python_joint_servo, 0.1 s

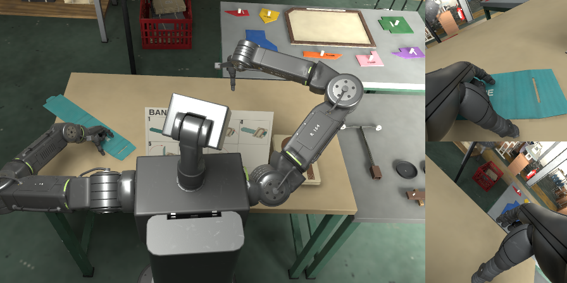R joints 137 46 -118 113 -92 68 -114, 513 -163 295, 0 0 -100, 100 0 0, 81, tips 13 -10 103, 18 89 104, 3 90 105, -11 90 102, -24 88 86. L joints 27 75 -45 105 96 -38 2, 465 290 11, -13 -40 -91, -95 32 0, 51, tips 13 3 105, 13 -84 105, 5 -37 61, -8 -34 53, -18 -34 47. Torso joints 657. Base. Camera -428 39 1157, 61 -10 -79, -9 -99 6
right.servo_j([2.383, 0.797, -2.052, 1.974, -1.604, 1.193, -1.987])
right.gripper.move(0.081)
right.move_thumb(0.013, -0.010, 0.103)
right.move_index(0.018, 0.089, 0.104)
right.move_middle(0.003, 0.090, 0.105)
right.move_ring(-0.011, 0.090, 0.102)
right.move_little(-0.024, 0.088, 0.086)
left.servo_j([0.472, 1.313, -0.788, 1.839, 1.684, -0.664, 0.042])
left.gripper.move(0.051)
left.move_thumb(0.013, 0.003, 0.105)
left.move_index(0.013, -0.084, 0.105)
left.move_middle(0.005, -0.037, 0.061)
left.move_ring(-0.008, -0.034, 0.053)
left.move_little(-0.018, -0.034, 0.047)
torso.move(0.657)
base.move(0.000, 0.000, 0.000)

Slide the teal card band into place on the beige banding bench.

left.servo_j([0.441, 1.352, -0.755, 1.811, 1.858, -0.718, -0.182])
left.gripper.move(0.053)
left.move_thumb(0.012, 0.006, 0.104)
left.move_index(0.012, -0.083, 0.105)
left.move_middle(0.005, -0.037, 0.062)
left.move_ring(-0.008, -0.034, 0.054)
left.move_little(-0.018, -0.034, 0.048)
